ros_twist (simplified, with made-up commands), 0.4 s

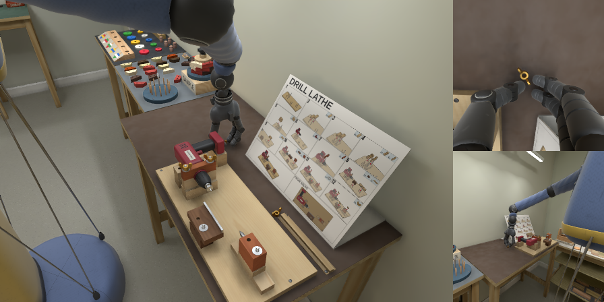R 757 -286 24, 7 0 -100, 100 -4 7, 12, tips 0 -18 177, 15 17 178, -15 17 178. Base. Camera 244 -1098 749, 41 66 -63, 85 -53 0

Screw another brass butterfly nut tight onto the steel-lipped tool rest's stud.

twist: {linear: {x: 0.000, y: 0.000, z: 0.000}, angular: {x: 0.00, y: 0.00, z: 0.00}}
gripper: {position: 0.003}
thumb: {thumb_x: 0.000, thumb_y: 0.014, thumb_z: -0.001}
index: {index_x: 0.000, index_y: -0.015, index_z: 0.000}
middle: {middle_x: 0.000, middle_y: -0.011, middle_z: 0.002}
cmd_vel: {linear: {x: 0.000, y: 0.000}, angular: {z: 0.000}}
